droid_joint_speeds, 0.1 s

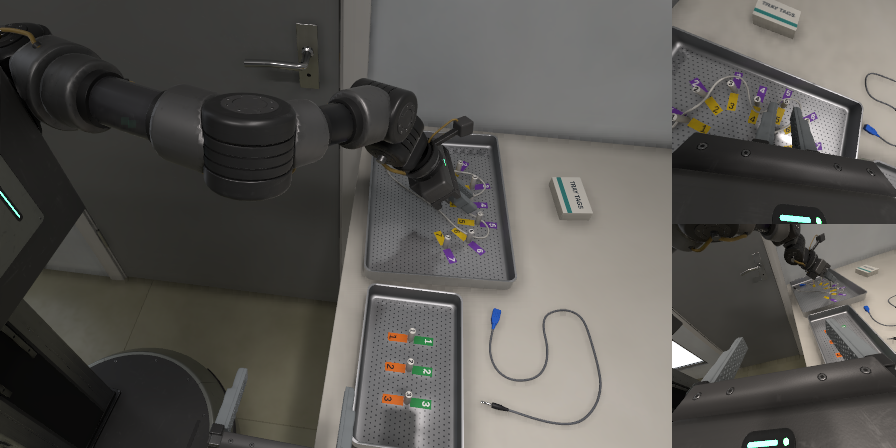R joints 64 34 -51 97 -55 27 -116, 534 -41 203, -9 96 -28, 99 8 -6, 110. L joints 98 -20 114 89 43 -27 43, 710 405 66, 66 16 -73, 28 -96 5, 20. Torso joints 707. Camera 630 -228 773, -15 59 -79, 97 24 0

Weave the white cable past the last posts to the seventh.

[0.00, -0.01, 0.00, 0.00, 0.00, -0.01, 0.00, 0.00, 0.04, 0.30, 0.07, 0.14, 0.59, -0.50, -1.17, 0.82, 0.001]
